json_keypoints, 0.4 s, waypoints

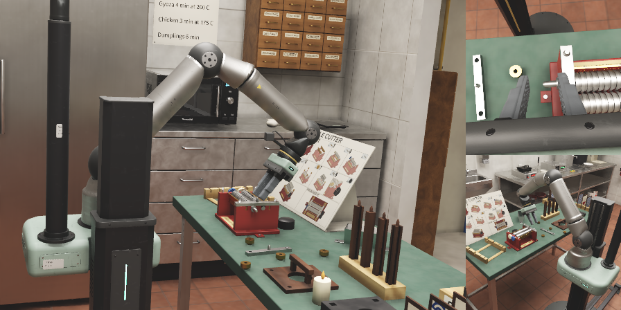R -18 -422 979, 2 59 -80, 100 -3 0, 33. Camera -1562 329 1407, 90 -38 -18, -38 -92 7
{"arm": {"points": [-20.0, -493.4, 1075.6, -44.5, -421.3, 979.1, 8.8, -422.8, 979.3]}}

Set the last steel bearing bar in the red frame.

{"arm": {"points": [-152.8, -456.6, 1007.1, -182.5, -393.2, 906.1, -129.2, -390.2, 906.4]}}
